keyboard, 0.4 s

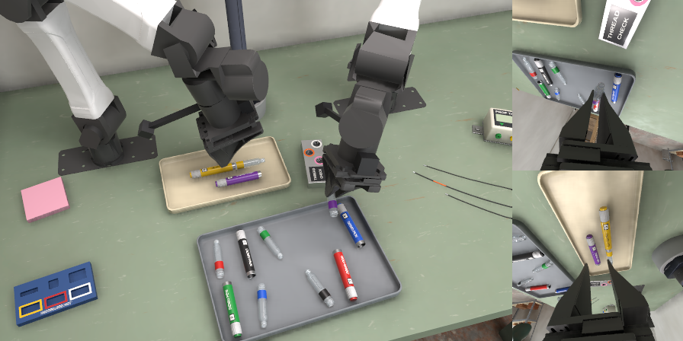R -74 633 539, 29 95 7, -25 1 97, 32. L 123 642 465, -18 90 -39, 97 23 9, 14. Camera 714, -1 78 62, 100 1 0

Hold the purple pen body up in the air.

R> d27 f22 s14 e1 j2 L> d13 r22 w43 i10 q8 j27 x10
